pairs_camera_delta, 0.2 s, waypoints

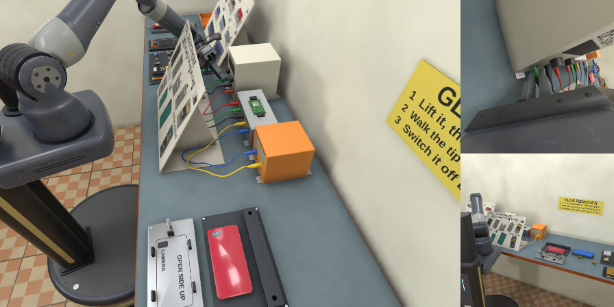R -29 -295 1023, 62 78 -2, 11 -12 -99, 10. Base. Camera 602, 0 -68 -74

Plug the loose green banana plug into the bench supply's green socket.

position x=+13 y=-2 z=+1 rotation rx=+0.0 ry=+0.3 rz=-0.3 grip=-10 | base forward=+0 left=+0 turn_left=+0.0
